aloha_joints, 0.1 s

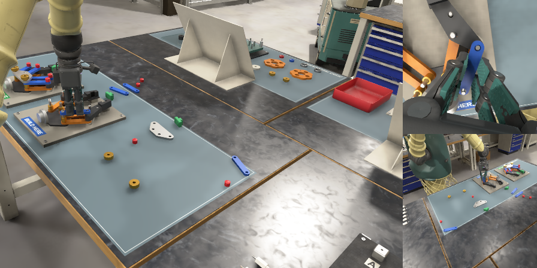R joints 143 4 23 112 -29 -38 100, 665 -57 72, 0 0 -100, -86 -51 0, 17. Torso joints 561. Base. Camera -188 -677 648, 82 19 -54, 28 -95 9
[2.496, 0.078, 0.405, 1.962, -0.506, -0.655, 1.739, 0.15, 0.561, 0.000, 0.000, 0.000]

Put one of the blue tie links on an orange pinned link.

[2.489, 0.074, 0.400, 1.964, -0.506, -0.642, 1.741, 0.00, 0.561, 0.000, 0.000, 0.000]
